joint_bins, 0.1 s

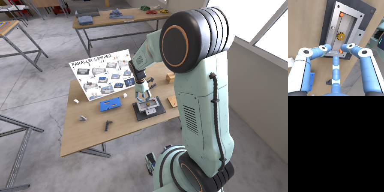R joints -10 23 106 -4 55 -155, 407 63 93, -20 -7 -98, -96 22 18, 27, tips 0 -22 147, 18 11 146, -19 11 147. Torso joints 278. Base. Camera 42 186 658, 55 -19 -81, -32 -95 0

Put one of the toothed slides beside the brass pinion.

128 128 128 128 128 128 49 128 128 128 128 128 128 128 128 128 128 126 133 128
